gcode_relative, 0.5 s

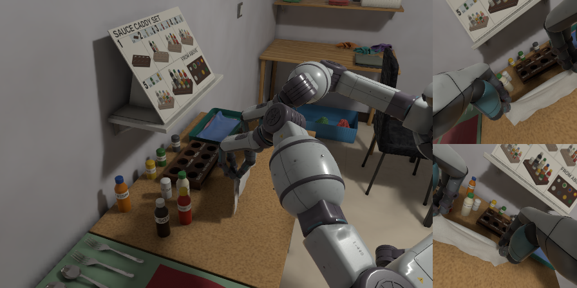R 752 45 174, 11 0 -99, 99 0 11, 0, tips 21 40 152, 30 55 152, 6 54 151. L 753 233 172, 10 0 -100, -100 -1 -10, 0, tips 21 -40 151, 31 -55 152, 7 -54 151. Base. Camera 525 982 768, 30 -79 -53, -94 -35 0

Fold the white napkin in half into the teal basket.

T1 G91 G1 X3.4 Y-74.2 Z1.2 A0.0 B-1.1 C0.0 S0.0
T2 G91 G1 X3.1 Y-74.7 Z1.0 A-0.1 B-1.3 C0.1 S0.0
